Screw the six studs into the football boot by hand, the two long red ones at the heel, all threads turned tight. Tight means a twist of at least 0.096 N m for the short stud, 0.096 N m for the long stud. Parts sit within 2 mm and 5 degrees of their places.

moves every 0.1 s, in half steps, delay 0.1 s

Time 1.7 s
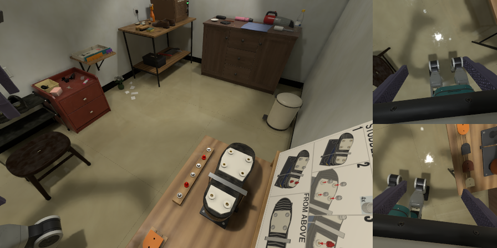C544 R415589268500600500560500420128e401543197 L380572343500600500560500420128e308528342

hold
B503500504
B511500514
B522501528
B532501541
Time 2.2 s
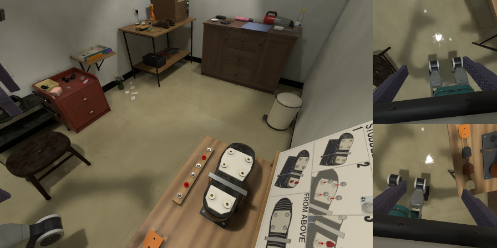C544 R418589275500600500563500422128e408543204 L380572349500600500563500423128e309528345

R502502505 L500502504 B541502552
B548502561
B553503567
B556504571
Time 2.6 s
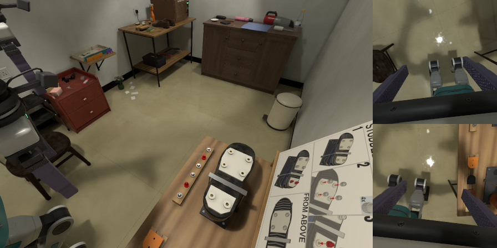C544 R430589310500600500576500435128e433542238 L378572375500600500576500435128e309528358

R499500502 L499500502 B556504572
B555504571
L498500499 B551503566
B545503559
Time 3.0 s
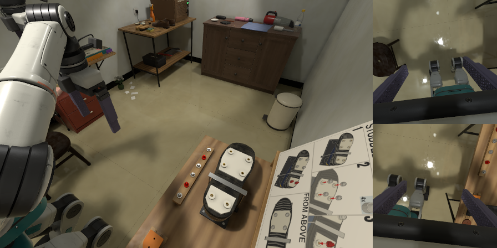C544 R434589353500600500588500453128e453542283 L370572406500600500589500454128e306528373

B538502549
R499498497 B529501537
B519500524
R500498496 L502498496 B508500511
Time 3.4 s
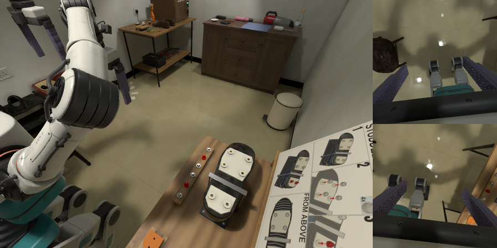C544 R433589378500600500594500465128e460542310 L362572422500600500594500465128e303528381

R500498496 L502498496 B503500498
B506500486
B514500476
R504502502 L503502504 B521499466
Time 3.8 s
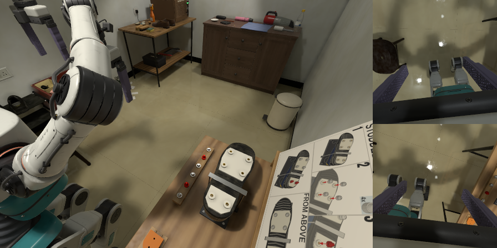C544 R436589376500600500592500461128e461542308 L368572423500600500592500461128e307528386

L504502502 B526499456
B531499447
R501502498 B535498440
B539498434
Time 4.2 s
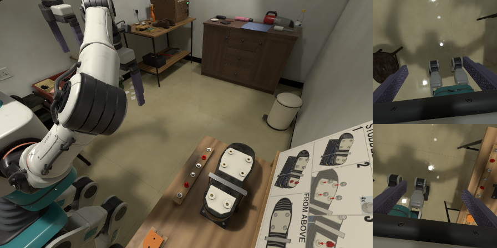C544 R451589372500600500585500447128e464543301 L391572430500600500585500447128e325528402

B541497429
B543497426
B544497424
B544497423
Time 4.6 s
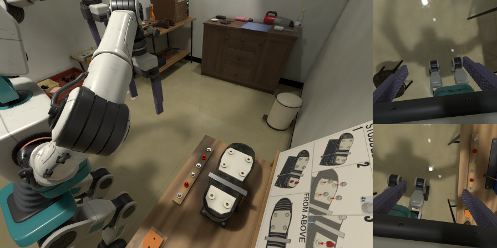C544 R470589363500600500570500429128e467543291 L425572433500600500571500429128e355528421

B543497424
B541497427
B539497432
B536498438
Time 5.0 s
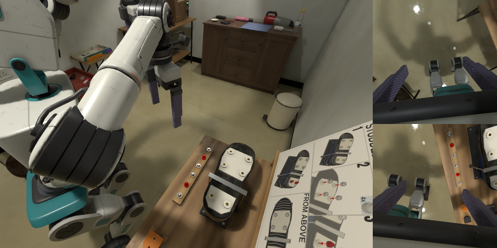C544 R487589350500600500553500415128e467543280 L459572428500600500553500415128e387528432

B532498444
B527499452
B522499461
R499498502 B516500472
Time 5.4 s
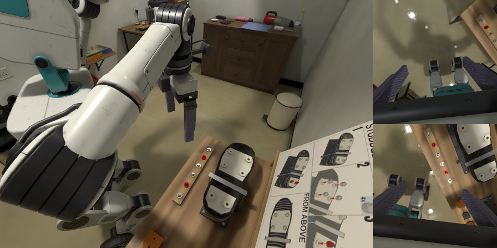C544 R496589339500600500539500408128e466543273 L480572420500600500539500408128e410528436

B510500482
hold
L497498501
R499500502
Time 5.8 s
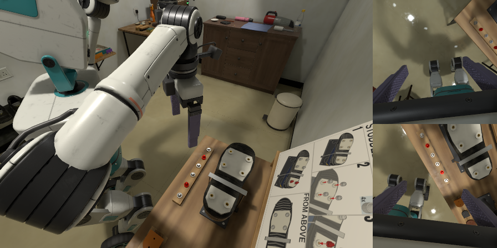C544 R498589336500600500536500407128e466543271 L484572418500600500536500407128e415528436

L499500502
hold
hold
hold
R503514499500514500460e508510497
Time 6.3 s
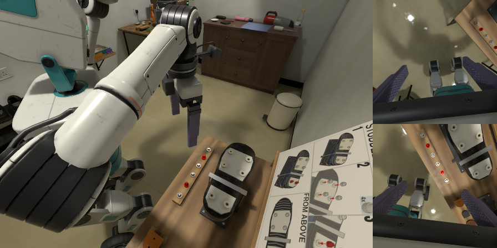C544 R498589337500600500536500407128e466543272 L484572419500600500536500407128e415528436

R506530501500528500460e515518492
R513556500500542500460e523528489
R518578500500554500460e527534487
R520594501502558501460
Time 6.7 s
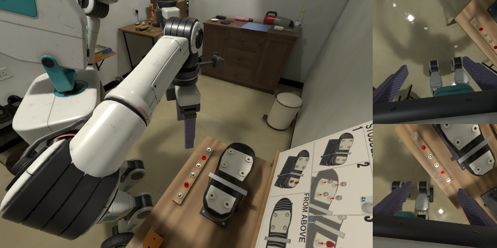C544 R500601337500600500505500400088e471548269 L484572419500600500536500407128e415528436

R519602503502556501460e527540487
R519604503500556500460e528542490
R517606502500556500474e529546492
R513606500501546498500e526544493
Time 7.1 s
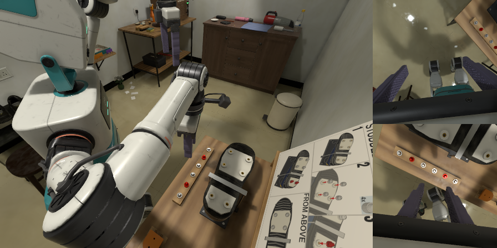C544 R504622337500600500468500405034e477557268 L484572419500600500536500407128e415528436

R511604501501534498500e525546495
R506596501500518500500e526548498
R504588500500506500500e521538499
R503564499e513526497
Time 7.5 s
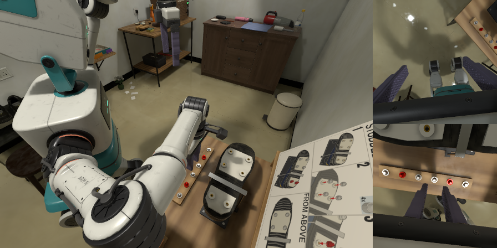C544 R506647337500600499448499415034e482567267 L484572419500600500536500407128e415528436

R500538500e509522496
R500516500
hold
hold
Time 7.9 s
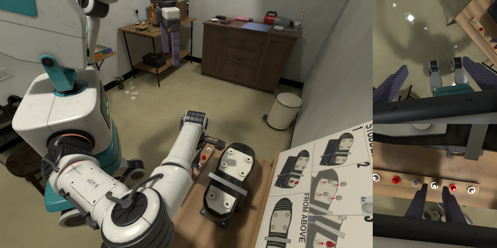C544 R506652337500600500448500415034e484570267 L484572419500600500536500407128e415528436

hold
R500504500
R500510500
R500518500
R502524501
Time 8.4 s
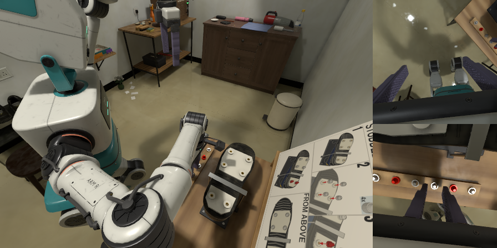C544 R506653337500600500448500415034e484571267 L484572419500600500536500407128e415528436

R500528500
R500528500e505518498
R500520500e505522496
R500512500500500500479e503516495
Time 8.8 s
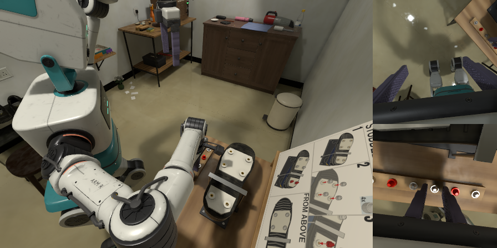C544 R506660337500600500448500415034e486574268 L484572419500600500536500407128e415528436

Re502508496
hold
hold
hold
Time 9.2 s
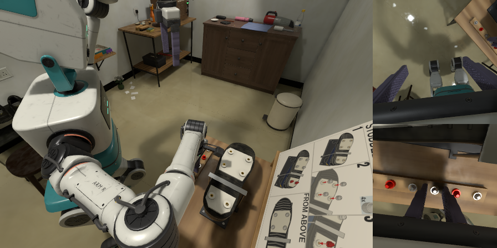C544 R506660337500600500448500415019e486575267 L484572419500600500536500407128e415528436

hold
R500498500
R500488500500500500492
R500472500
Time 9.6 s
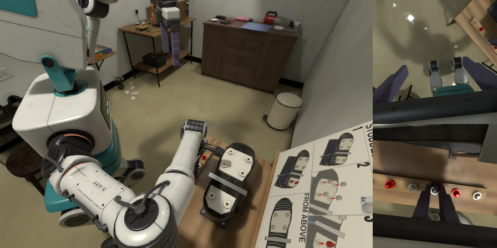C544 R506659337500600500448500415018e486575267 L484572419500600500536500407128e415528436

R500444500
R502420501500498500500
R500406500500492500500
R500398500500484500500e486466502
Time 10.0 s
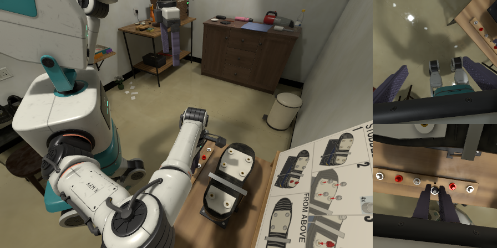C544 R507643337500600500450501413018e483571266 L484572419500600500536500407128e415528436

R503396499499476502500e487462507
R511398497499470502500e490466511
R530406490500466500500e495474513
R550418485498466499500e502480519
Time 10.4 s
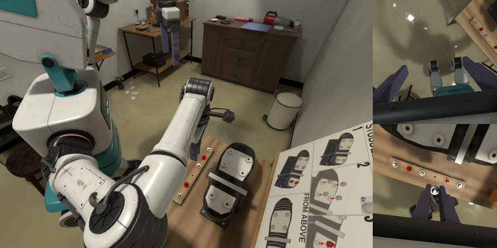C544 R510620336500600501471501404018e481564267 L484572419500600500536500407128e415528436

R572444478498466499500e509488522
R587470475498466499500
R585496474498468499500
R572512478499468497500
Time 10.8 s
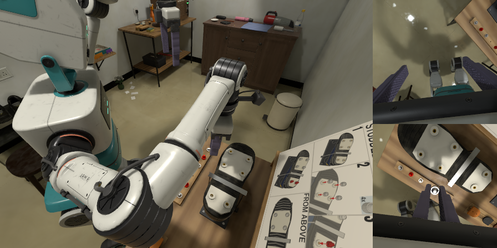C544 R527612331499600500496500400018e484563273 L484572419500600500536500407128e415528436

R545522487499472497500
R519526494499480497500
R505518498501490498500
hold
